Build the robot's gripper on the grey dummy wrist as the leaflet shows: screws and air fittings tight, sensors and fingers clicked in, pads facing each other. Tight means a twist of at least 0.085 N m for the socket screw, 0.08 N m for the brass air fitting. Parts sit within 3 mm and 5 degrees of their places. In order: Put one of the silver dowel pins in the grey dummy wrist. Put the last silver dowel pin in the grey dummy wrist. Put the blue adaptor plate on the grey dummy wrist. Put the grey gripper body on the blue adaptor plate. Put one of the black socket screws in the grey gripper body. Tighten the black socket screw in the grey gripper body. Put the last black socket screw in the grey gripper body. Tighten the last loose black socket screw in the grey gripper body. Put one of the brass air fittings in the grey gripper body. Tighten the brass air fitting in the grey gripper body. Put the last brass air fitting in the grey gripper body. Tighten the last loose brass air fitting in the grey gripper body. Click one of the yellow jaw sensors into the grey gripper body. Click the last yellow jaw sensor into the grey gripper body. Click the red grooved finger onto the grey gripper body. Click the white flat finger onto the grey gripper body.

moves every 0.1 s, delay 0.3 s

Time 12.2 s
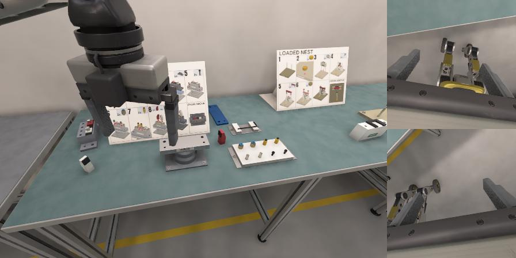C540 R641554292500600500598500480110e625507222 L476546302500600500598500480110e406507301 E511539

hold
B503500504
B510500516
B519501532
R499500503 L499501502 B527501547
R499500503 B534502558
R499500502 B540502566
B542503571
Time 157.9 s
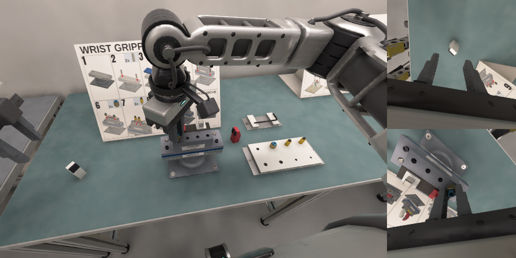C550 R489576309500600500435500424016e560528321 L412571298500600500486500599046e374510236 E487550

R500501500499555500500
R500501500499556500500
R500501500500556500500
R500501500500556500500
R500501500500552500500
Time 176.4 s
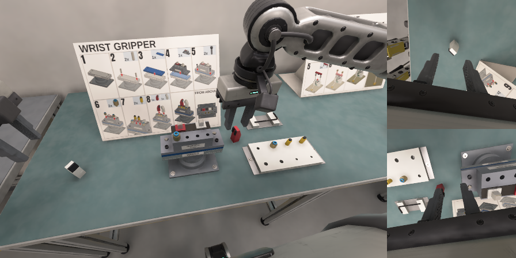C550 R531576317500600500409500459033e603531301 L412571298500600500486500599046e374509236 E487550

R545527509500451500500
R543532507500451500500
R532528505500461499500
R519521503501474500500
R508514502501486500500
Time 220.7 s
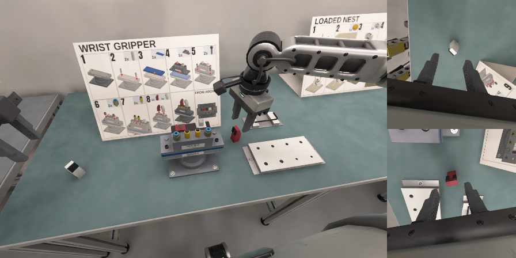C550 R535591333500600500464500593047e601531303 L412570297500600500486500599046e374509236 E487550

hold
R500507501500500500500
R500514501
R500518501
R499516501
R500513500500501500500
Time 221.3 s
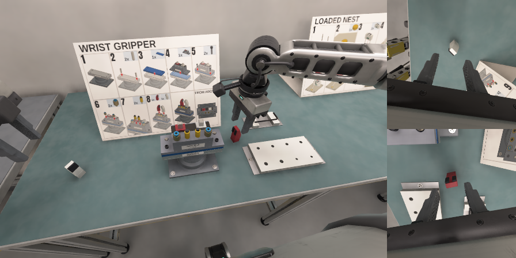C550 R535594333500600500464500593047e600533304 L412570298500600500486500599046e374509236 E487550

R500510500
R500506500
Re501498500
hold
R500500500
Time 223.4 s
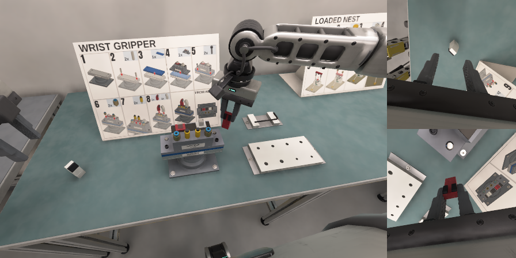C550 R521582335500600500404500528021e588526312 L412571298500600500486500599046e374509236 E487550

R468469486500441500500e472486509
R468471481500441500500
R469474477500441500500
R471478472500442500500
R476487473500450500500
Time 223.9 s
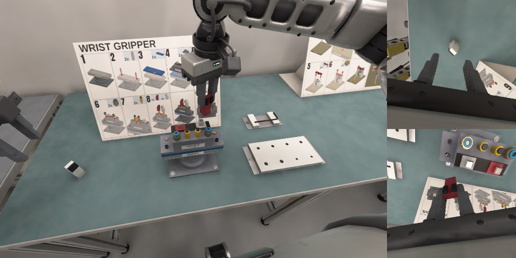C550 R502563329500600500440500420021e573518318 L412570297500600500486500599046e374509236 E487550

R483499480500464500500
R491506489499479500500
R496507495
R499505499500498501500
hold
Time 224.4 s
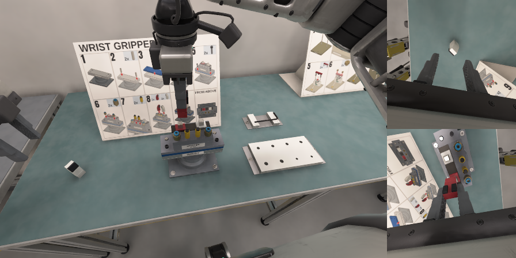C550 R491558318500600501512501401021e562517320 L412570298500600500486500599046e374509236 E487550

hold
hold
R500503501500500499500
R499507501
R499508501
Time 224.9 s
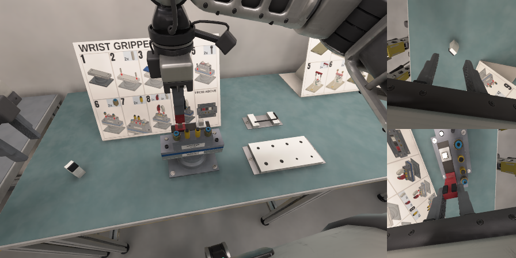C550 R491560317499600500516501401021e562518320 L412570298500600500486500599046e374509236 E487550

R500506500
R500505500
R500505500
hold
hold
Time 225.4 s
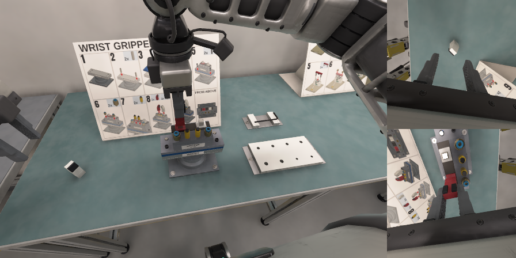C550 R491563317500600500516500401021e562519320 L412570298500600500486500599046e374509236 E487550

hold
R500503500
R500506500
R500508500
R500507500
hold
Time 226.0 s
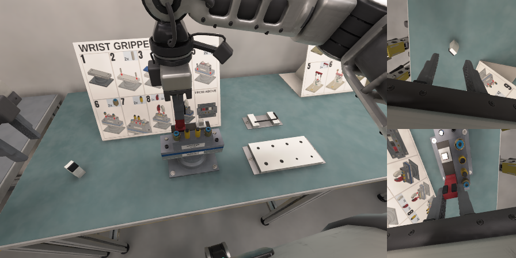C550 R491565317500600501516500401021e562520320 L412570298500600500486500599046e374509236 E487550

hold
R500501500
R500499500
hold
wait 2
R500500500500500500515
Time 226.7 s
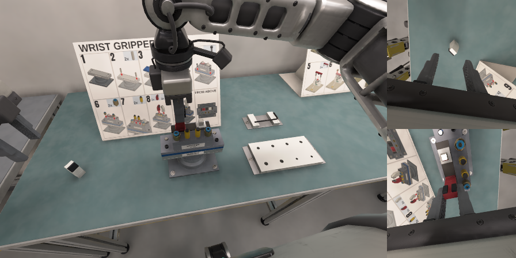C550 R491566317500600500516500401021e562521320 L412570297500600500486500599046e374509236 E487550

R500500500500500500512
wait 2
R500499500
R500491500
R502483501
R512476507
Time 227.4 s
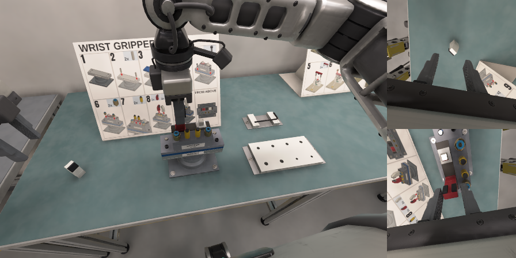C550 R491566317500600500516500401033e562521320 L412570298500600500486500599046e374509236 E487550

R525475515e523480493 L500501500500497500500
R538482522e534483490 L501505501500481500500
R547492527500500500540e540495488 L502510502500464500500
R551499529499500499540e541505487 L503513503500453500500
R551502529500500499540e539506485 L502514502500449500500
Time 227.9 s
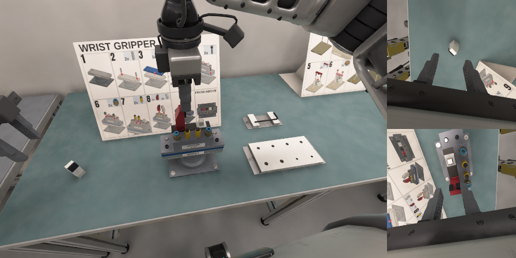C550 R498556322500600501516501401033e571514317 L412571298500600500481500598046e374509236 E487550

R550503529500500500537 L502513502500448500500
R551504529 L502513502500448500500e500507506
R551506530 L502514503500448500500e500509507
R550507529 L502514503500448500500
R550508529 L503513503500447500500
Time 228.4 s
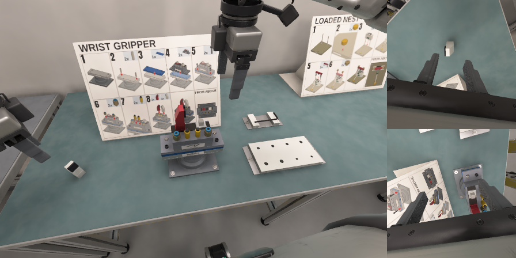C550 R525556337500600500516500401110e591517309 L413577299500600500412500547046e374510239 E487550

R549510528 L502514503500447500500
R544512525 L502514503500448500500e502500507
R537513522 L502513503500449500500e501503506
R526512515 L502512502501454500500e500508504
R515510509 L502512501500462500500e500509504
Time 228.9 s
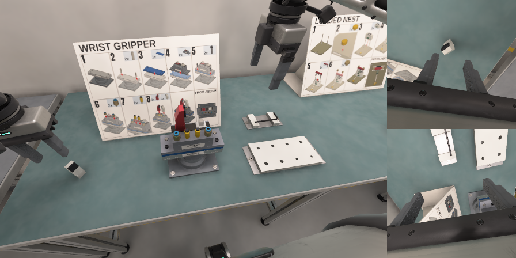C550 R552560353500600500516500401110e602521302 L414585300500600500411500453046e375512243 E487550

R507506504 L502509501500478500500
R503504502 L501506502
R501503500 L500503501500499500500
L500501500
hold
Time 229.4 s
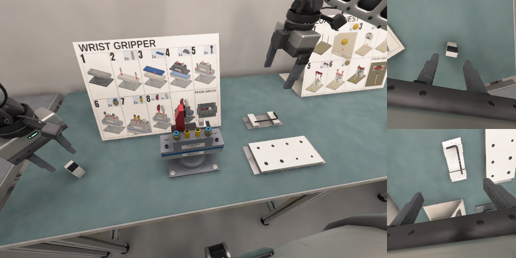C550 R562565359500600500516500401110e603523301 L415591301500600500457500410046e375515245 E487550

hold
L500507500
L500514499
L500518499500501500500
L500517500
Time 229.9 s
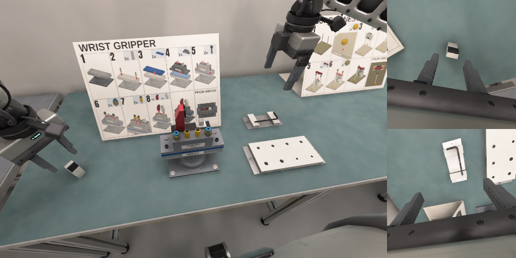C550 R562566359500600500516500401110e603523301 L415592301500600500457500410046e375515245 E487550

L500514500
L500510500
L500505500
L499502500
hold
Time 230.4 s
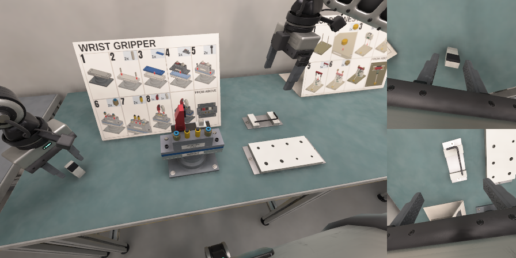C550 R562566359500600500516500401110e603523301 L415600301500600500456500410046e375518247 E487550

hold
L500500500
hold
L500500500500500500460
L500500500500500500460
L500500500500500500469
hold
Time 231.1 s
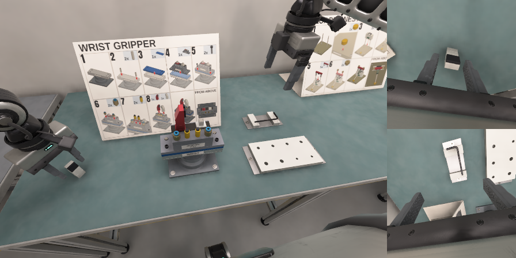C550 R562566359500600500516500401110e603523301 L415601301500600500456500410031e375519247 E487550

L501499500
L503491500500503500500
L507480501500509500500
L518468504500519500500
L530459507500528500500e510479515
L538455508500534501500e515474521
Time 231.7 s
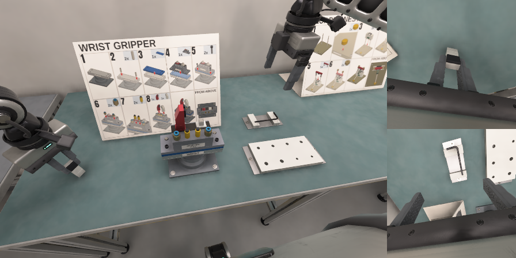C550 R562566359500600500516500401110e603523301 L417595302500600500448500414021e376517247 E487550

L542454508500536500500
R500500500 L544456508499536500500
L545457510499536500500
L547458510500536500500
L548459510500536499500
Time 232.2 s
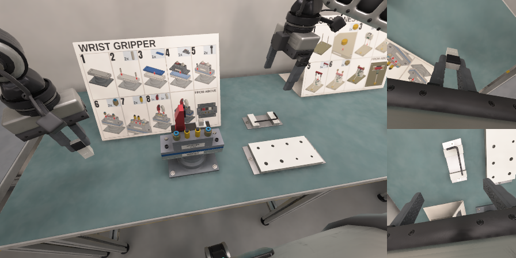C550 R562566359500600500516500401110e603523301 L439571306499600500407499462021e384506258 E487550

L548462510500536499500
L549464510500536500500
L551466511500536500500e542484525
L554468511500536500500e546486523
L556473511500537500500e549491523
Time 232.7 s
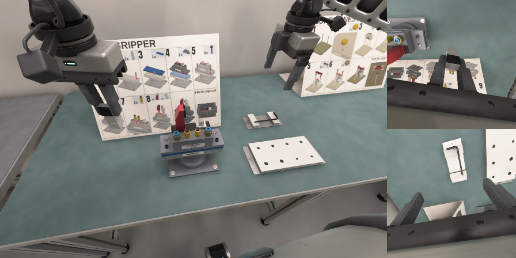C550 R562566359500600500516500401110e603523301 L462552311500600500403500522021e401496273 E487550

L557481512500537500500e552497522
L557498512500536499500
L553515511500536499500
L539532509501534500500
L523543506501530500500
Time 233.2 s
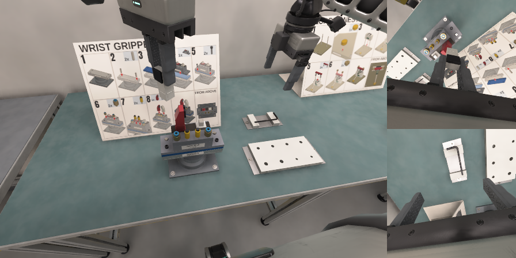C550 R562566359500600500516500401110e603523301 L492541317499600499438500579021e428493285 E487550

L510538503500522499500
L503525501500514499500
L500514500
L499508500
L500503500500500500500
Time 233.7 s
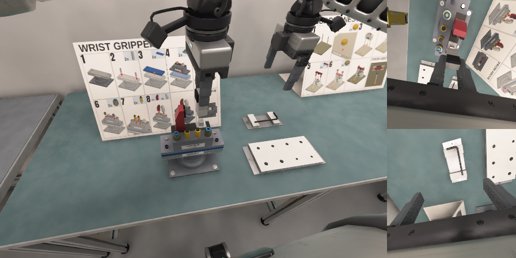C550 R562566359500600500516500401110e603523301 L504558319500600500482500598021e438504291 E487550

L500501500
hold
hold
L500503501500501500500
L499506501
L499507500500501500500
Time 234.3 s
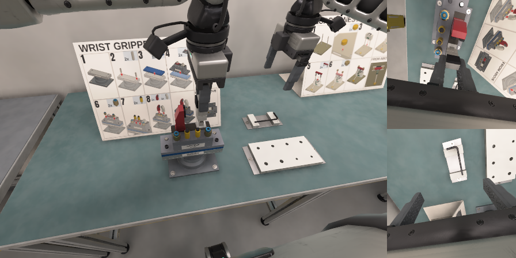C550 R562566359500600500516500401110e603523301 L504560319500600500483500599021e438505291 E487550

L500505500
L500505500
L500505500
hold
hold
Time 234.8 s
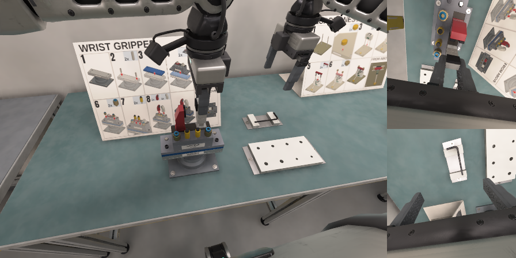C550 R562566359500600500516500401110e603523301 L504563320500600500485500599021e437506292 E487550

hold
L500503500
L500507500
L500508500
L500506500
L500504500
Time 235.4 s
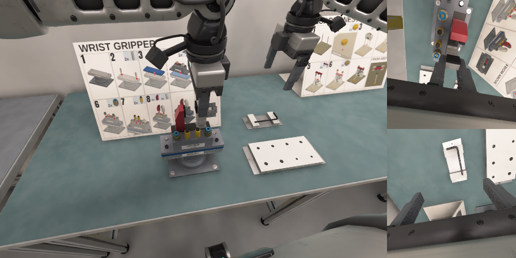C550 R562566359500600500516500401110e603523301 L504565320500600500485500599021e437507292 E487550

hold
hold
L500501501
L500499501
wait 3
L500500501500500500515
L500500501500500500512
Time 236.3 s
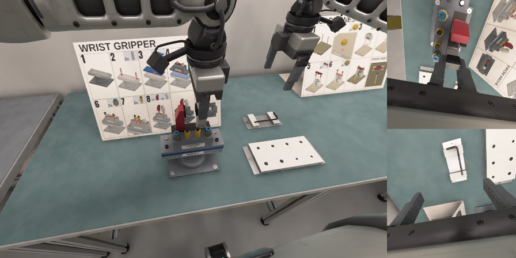C550 R562566359500600500516500401110e603523301 L504566320500600501485499599021e437508292 E487550

hold
hold
L500499499
L500492500
L498484500
L490477497
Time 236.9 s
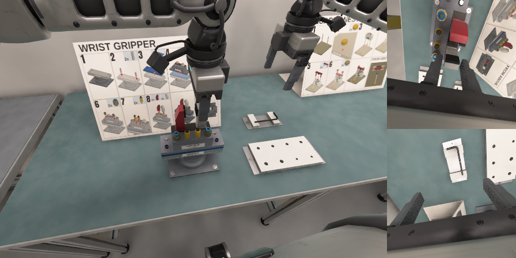C550 R562566359500600500516500401110e603523301 L504566320500600501485499599033e437508292 E487550

L478474495
L464478492
L454486489499500500540
L456493489499500500540e459495485
L464497491500500500540
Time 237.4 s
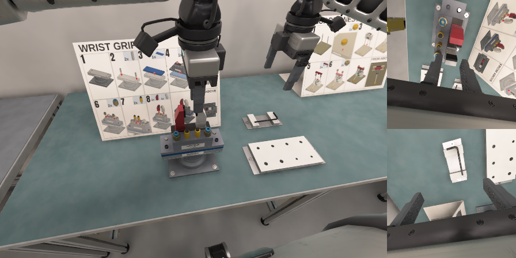C550 R562566359500600500516500401110e603523301 L497556318500600501484499599033e429503289 E487550

L475501494500500500538
L485503497
L492503499
L496503499
hold
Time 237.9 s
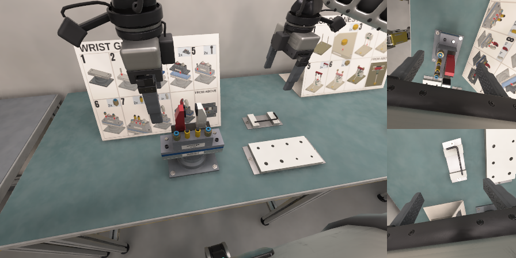C550 R562566359500600500516500401110e603523301 L479553314500600501484499599110e412502283 E487550

L500501500
hold
hold
hold
hold
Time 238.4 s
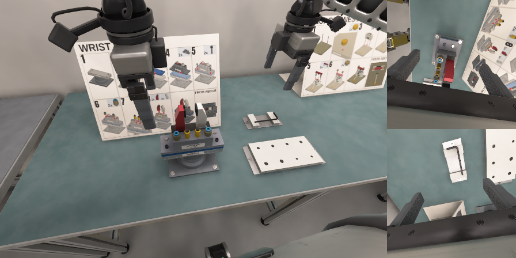C550 R562566359500600500516500401110e603523301 L477554313500600500484500599110e412502283 E487550

hold
hold
hold
hold
hold
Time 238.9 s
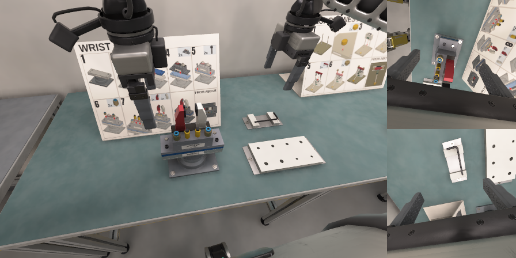C550 R562566359500600500516500401110e603523301 L477554313500600500484500599110e412502283 E487550

hold
hold
hold
hold
hold
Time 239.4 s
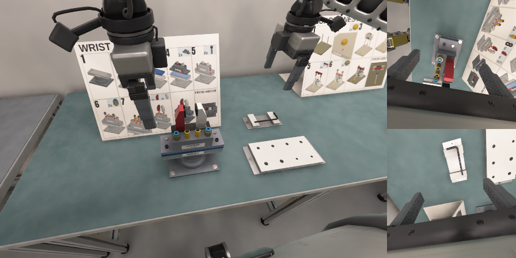C550 R562566359500600500516500401110e603523301 L477554313500600500484500599110e412502283 E487550

done
